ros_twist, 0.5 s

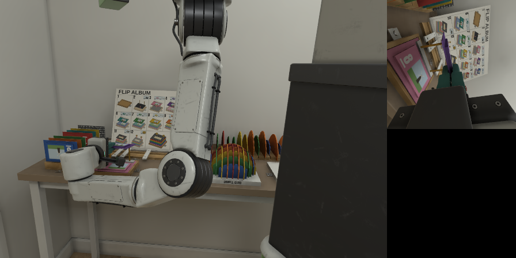R 644 179 81, 83 -54 -12, 10 -7 99, 7. Base. Camera -217 330 372, 84 -49 -25, -49 -87 4

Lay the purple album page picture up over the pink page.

twist: {linear: {x: -0.002, y: -0.002, z: -0.013}, angular: {x: 0.00, y: 0.00, z: 0.00}}
gripper: {position: 0.000}
cmd_vel: {linear: {x: 0.000, y: 0.000}, angular: {z: 0.000}}
